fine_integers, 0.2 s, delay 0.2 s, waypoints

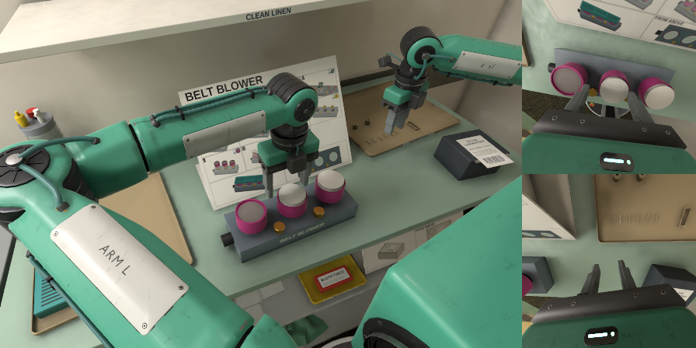R 486 -338 120, -1 0 -100, 5 -100 -1, 34. L 458 30 134, 0 1 -100, -14 -99 -1, 73. Base. Camera 96 294 610, 62 -35 -70, -52 -85 -4
48650,-33828,12040,-31356,-817,133,3419,45773,2991,13372,-31279,2157,-7,7295,0,0,0

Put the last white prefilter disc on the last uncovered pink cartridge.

48644,-33715,12081,-31398,-870,151,3419,50269,12826,13707,-31330,2123,-24,7295,24,-81,10
